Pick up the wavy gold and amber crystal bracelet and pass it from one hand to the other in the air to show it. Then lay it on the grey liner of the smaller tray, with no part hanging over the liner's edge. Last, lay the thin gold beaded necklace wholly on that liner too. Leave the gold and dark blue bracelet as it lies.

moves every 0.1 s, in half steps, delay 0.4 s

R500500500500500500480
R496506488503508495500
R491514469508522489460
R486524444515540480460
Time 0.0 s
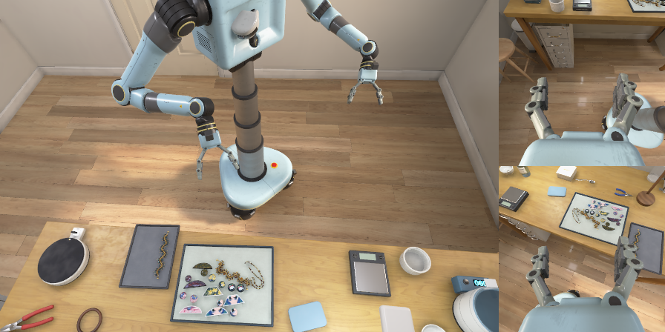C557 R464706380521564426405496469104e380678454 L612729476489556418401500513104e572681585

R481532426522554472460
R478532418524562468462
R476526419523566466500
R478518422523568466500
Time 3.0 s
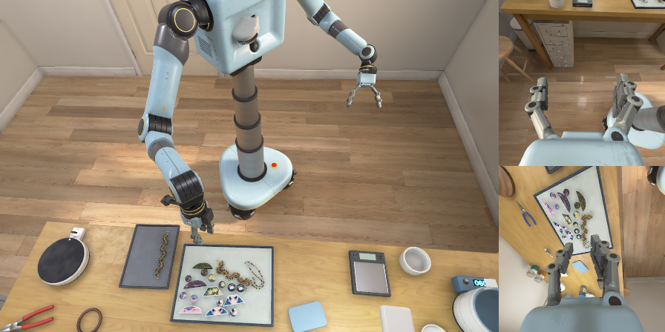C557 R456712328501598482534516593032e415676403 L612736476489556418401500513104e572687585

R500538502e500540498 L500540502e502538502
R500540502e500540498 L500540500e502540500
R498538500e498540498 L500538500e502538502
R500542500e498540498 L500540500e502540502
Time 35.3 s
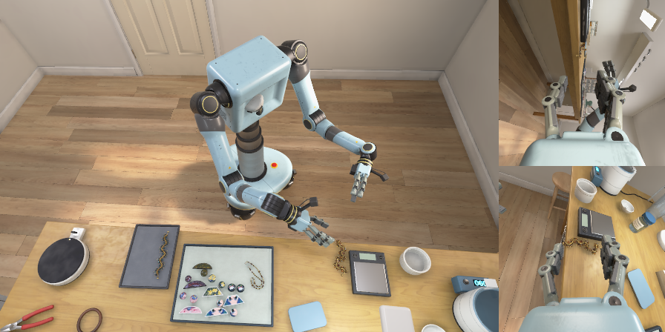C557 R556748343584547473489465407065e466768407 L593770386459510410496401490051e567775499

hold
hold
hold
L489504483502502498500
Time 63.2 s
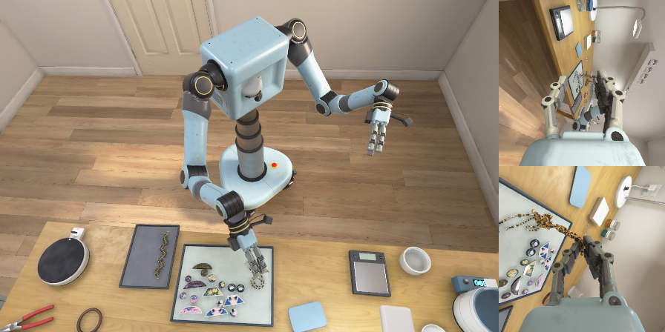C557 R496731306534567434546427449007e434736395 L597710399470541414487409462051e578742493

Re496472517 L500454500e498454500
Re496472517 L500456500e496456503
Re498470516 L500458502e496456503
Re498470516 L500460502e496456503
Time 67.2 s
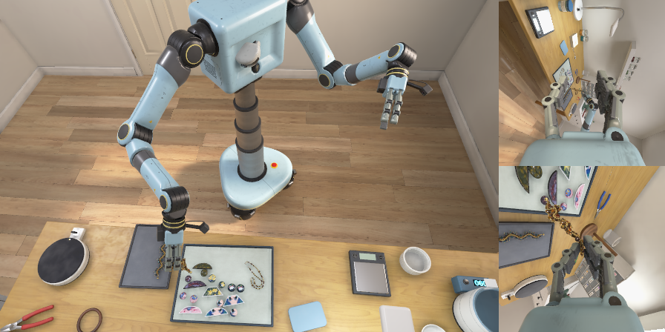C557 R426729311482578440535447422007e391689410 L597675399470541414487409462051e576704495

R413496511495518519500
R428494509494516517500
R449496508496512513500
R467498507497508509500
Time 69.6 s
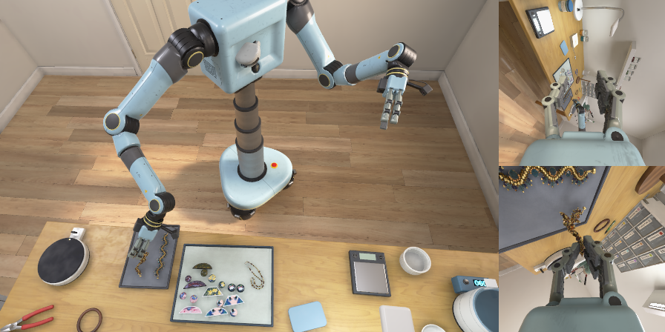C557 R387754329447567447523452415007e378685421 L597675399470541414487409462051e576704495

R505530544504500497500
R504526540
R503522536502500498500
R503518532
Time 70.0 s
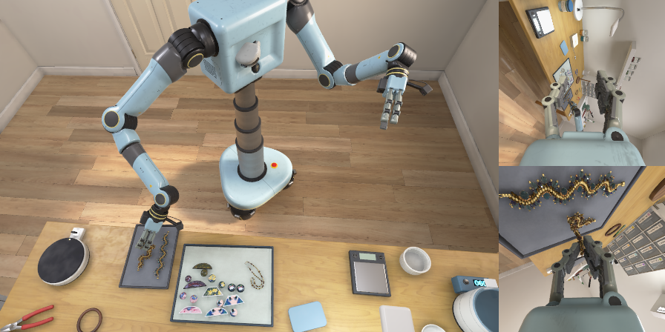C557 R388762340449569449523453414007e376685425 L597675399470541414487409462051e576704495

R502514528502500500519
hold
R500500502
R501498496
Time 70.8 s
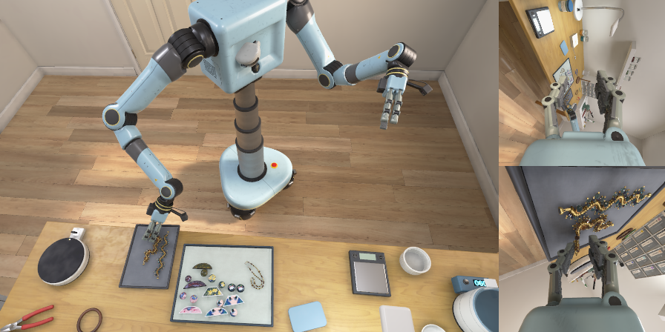C557 R389768350450571450522455414026e373687431 L597675399470541414487409462051e576704495

R512462510500500500505
R515450506500498502500
R513444494505496503527
R511436468514488510500
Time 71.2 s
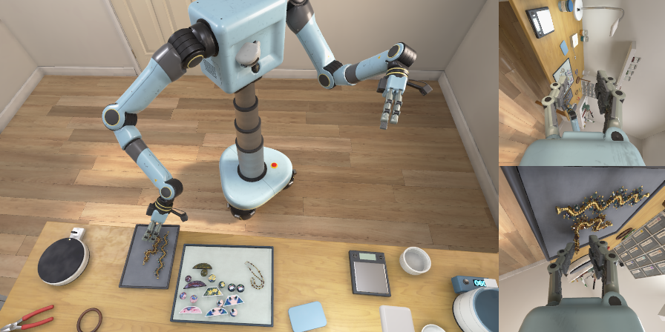C557 R389767350450571451522455413026e373687431 L597675399470541414487409462051e576704495

R512432442525480519528
R521444424535472521500
R533464422543466520500
R556486429547458515500
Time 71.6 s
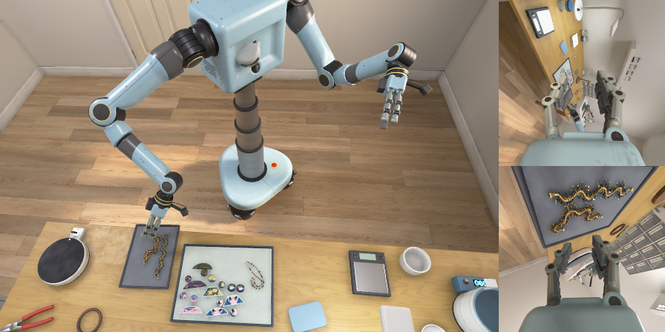C557 R391757350450571451525457413043e371673423 L597675399470541414487409462051e576704495

R581498435548452509500
R599504445545448505500
R606504452541446502500 L500500500
R611504459534444499500
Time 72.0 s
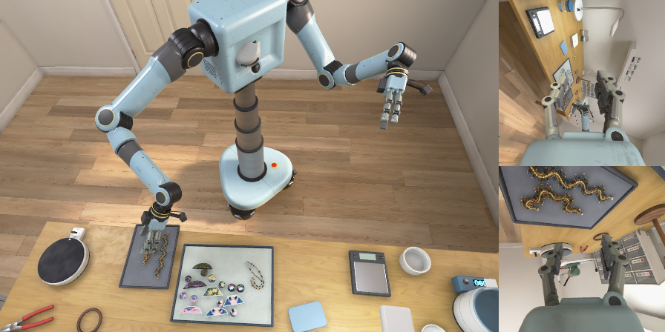C557 R397747334450577460550487414065e376677417 L596675399470541414487409462051e576704495

R614502465530446496500
R615502469527446494500 L500498502
R615502471523446494500
R616500475519444493500
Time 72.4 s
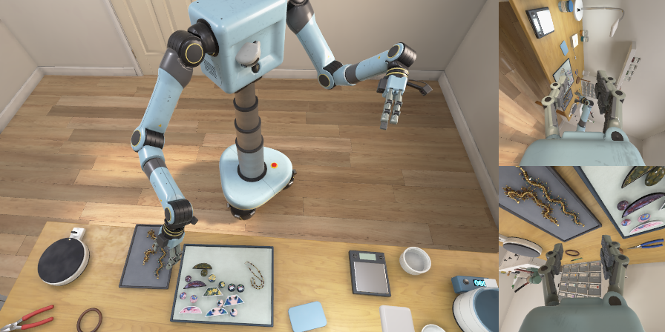C557 R419747322462587469579513440065e399697411 L597675399470541414487409462051e576704495

R614498479517444493500
R613488483515444494500
R613478485513444494500
R609464488511446492500
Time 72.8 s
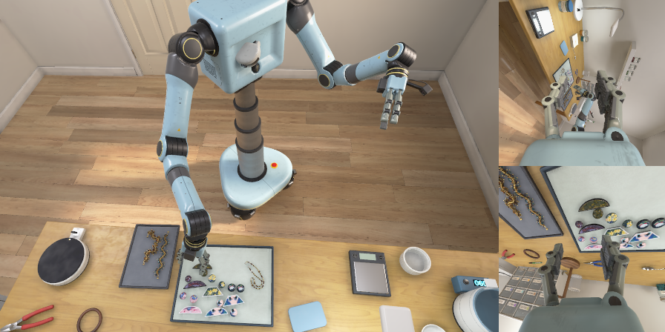C557 R444747315477594475596518480065e422701403 L597675399470541414487409462051e576704495

R606452490507446493500
R598448493505450493500
R589450497505454493500
R568460498505464495500
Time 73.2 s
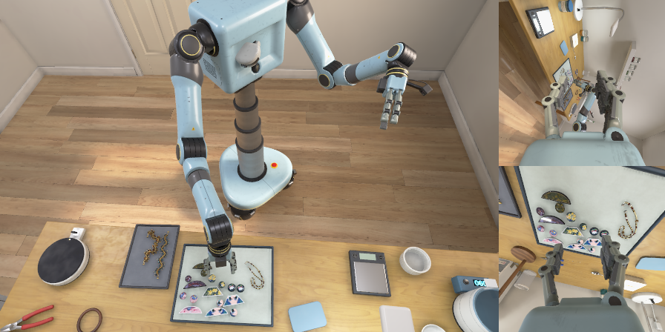C557 R468744311492597479596513523065e440697397 L597675399470541414487409462051e576704495

R548472497504476497500
R524486498502486498500
R508494501
hold
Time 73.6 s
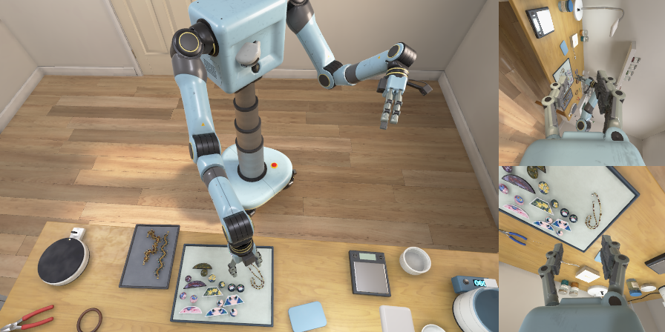C557 R488733310503598483582507557065e454689393 L597675399470541414487409462051e576704495

hold
hold
hold
hold
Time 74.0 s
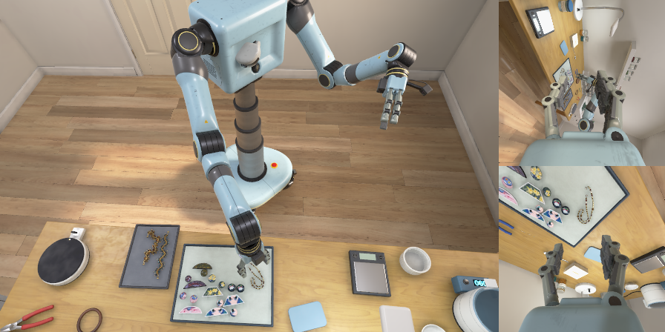C557 R493731310505599484577506564065e459684391 L597675399470541414487409462051e576704495

hold
hold
hold
hold
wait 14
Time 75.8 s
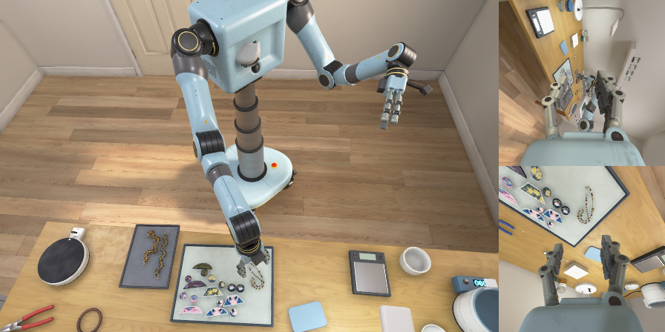C557 R493731310505599484577506564065e458684391 L597675399470541414487409462051e576704495

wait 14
R500504500 L500506500
R500516500e500518500 L500516500e498518500
R500530502e498538500 L500530500e500534498
R498542502e498550500 L500542500e500546498
R498550500e498550500 L500550500e498550500
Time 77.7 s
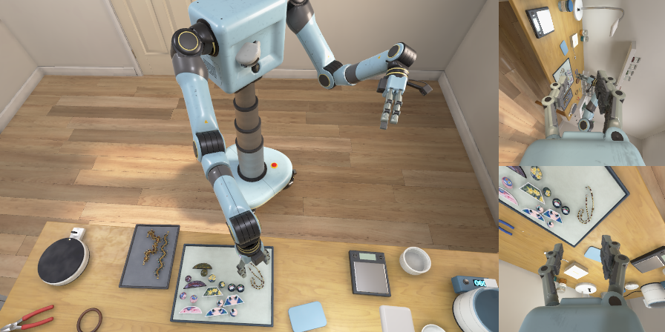C557 R493731310505599484577506564065e458684391 L597675399470541414487409462051e576704495

R500554500e500550500 L498552502e496550503
R500546500e500548500 L498546502e500546500
R500540500e500548498 L500540500e502544498
R500542500e498550498 L500542500e502546498
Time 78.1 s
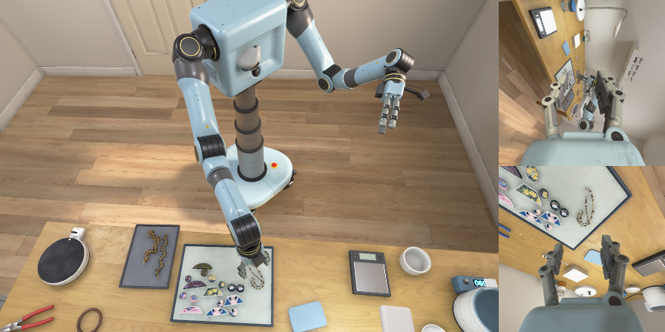C557 R493737310505599484577506564065e458691391 L597682399470541414487409462051e576710495

R500544502e500550498 L500542502e502546498
R500542502e498548498 L500542502e502544498
R500538500e500546498 L500538500e501542496
R500538500e500548498 L498540500e501544496
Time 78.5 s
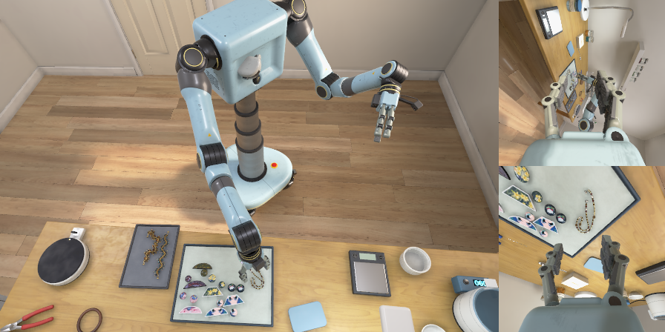C557 R493748310505599484577506564065e458701391 L597692399470541414487409462051e575720496

R500538500e498550498 L498540500e501546496
R498540500e498550498 L500540502e501546496
R498538500e498548498 L500536502e503544495
R500528500e497546496 L498530502e505540493
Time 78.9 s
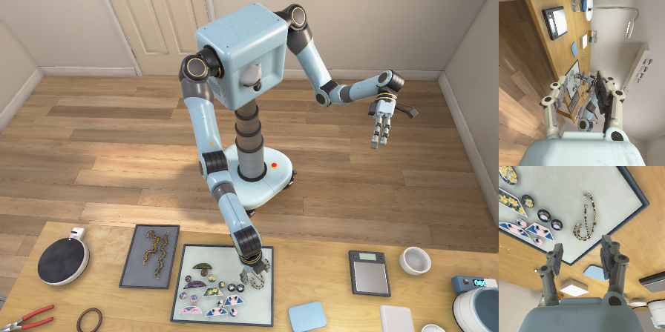C557 R493757310505599484577506564065e458712391 L597702399470541414487409462051e576730495

R500514500e499536496 L498516502e505530491
hold
R500498500
hold
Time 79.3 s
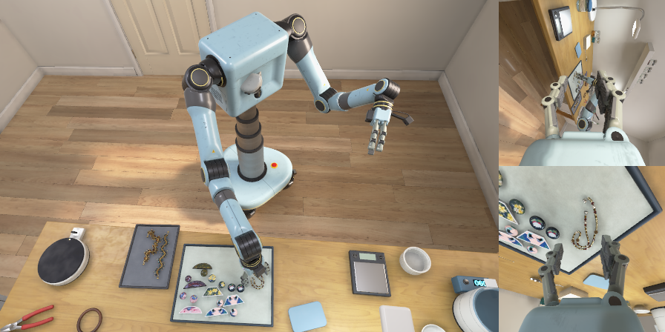C557 R493766310505599484577506564065e457723390 L597710399470541414487409462051e577740495

L500502500
hold
R498504502502502502497
R498512502513504504500
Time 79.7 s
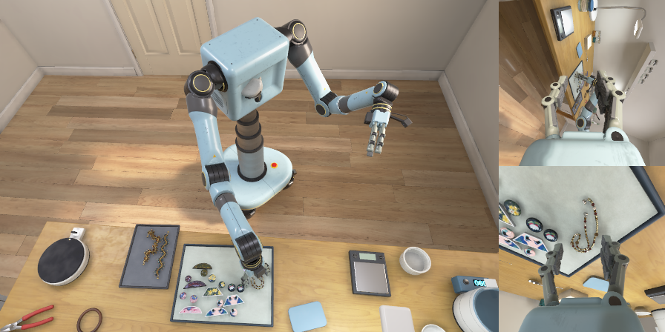C557 R493767309506599484577506564065e457727389 L597712399470540414487409462051e578744494

R500520502521506507500
R500520502521506507500
R501518506515504504500
R499514504507502503500
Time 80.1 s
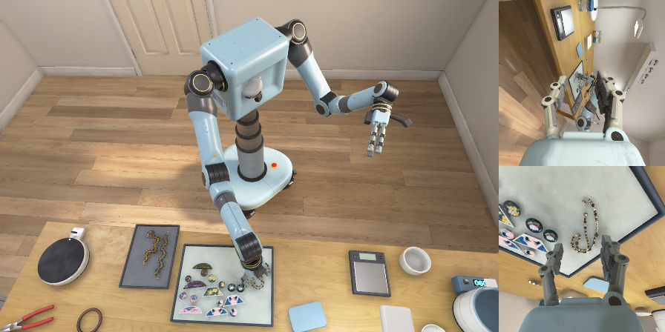C557 R493768310505599485577506563064e457727389 L597712399470541414487409462051e577744494

R498514502
R498510500500500500500
hold
hold
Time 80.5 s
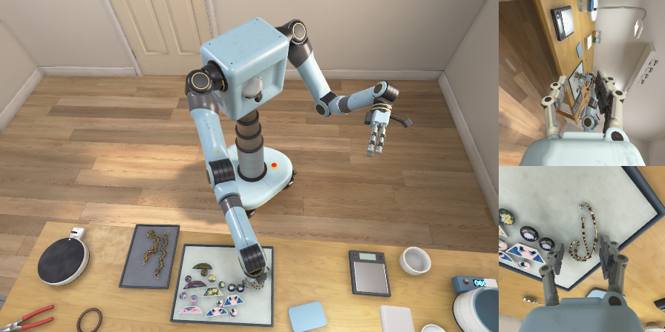C557 R493772310500600499579500561062e464715385 L597712399470541414487409462051e577744494

R500504500
R500500500500500502490
R500498500500500500490
R498498500498500500490
